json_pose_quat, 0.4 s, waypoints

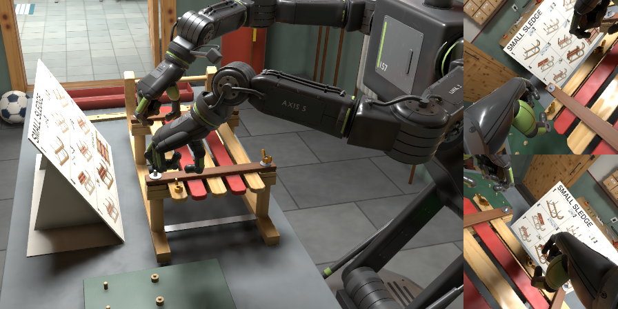R 657 -25 184, 0 -1 -100, 93 36 0, 17, tips 17 25 106, 17 69 107, 6 44 74, -10 40 66, -21 39 59. L 657 192 186, -1 0 -100, -94 34 0, 17, tips 17 -25 107, 17 -69 108, 7 -43 74, -10 -40 66, -21 -39 59. Base. Camera 796 1018 703, -25 -83 -49, -96 26 4
{"right": {"position": [0.657, -0.025, 0.184], "rotation": [0.001, 0.566, 0.825, -0.003], "gripper": 0.017, "thumb": [0.017, 0.025, 0.106], "index": [0.017, 0.069, 0.107], "middle": [0.006, 0.044, 0.074], "ring": [-0.010, 0.040, 0.066], "little": [-0.021, 0.039, 0.059]}, "left": {"position": [0.657, 0.192, 0.186], "rotation": [0.003, 0.574, -0.819, 0.000], "gripper": 0.017, "thumb": [0.017, -0.025, 0.107], "index": [0.017, -0.069, 0.108], "middle": [0.007, -0.043, 0.074], "ring": [-0.010, -0.040, 0.066], "little": [-0.021, -0.039, 0.059]}, "base": [0.000, 0.000, 0.000]}

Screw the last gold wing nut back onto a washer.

{"right": {"position": [0.655, -0.019, 0.139], "rotation": [0.003, 0.554, 0.833, -0.007], "ring": [-0.010, 0.040, 0.065]}, "left": {"position": [0.654, 0.187, 0.140], "rotation": [0.003, 0.574, -0.819, -0.001], "thumb": [0.017, -0.024, 0.106], "index": [0.017, -0.070, 0.107], "middle": [0.007, -0.043, 0.073], "ring": [-0.010, -0.040, 0.065]}}
